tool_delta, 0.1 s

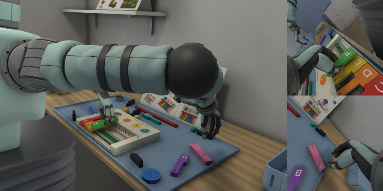R 230 365 723, 0 100 1, 77 0 64, 24, tips 12 21 105, 17 57 106, 3 57 105. L -136 409 895, 0 100 0, -64 0 77, 17, tips 12 -24 104, 17 -52 106, 4 -54 105. Base. Camera 474, 1 32 95, 100 -4 0

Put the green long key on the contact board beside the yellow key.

R500500500500500500499t500500500i500500500m500500501 L501500501501502498485t502483494i500512496m500505498 B500500500
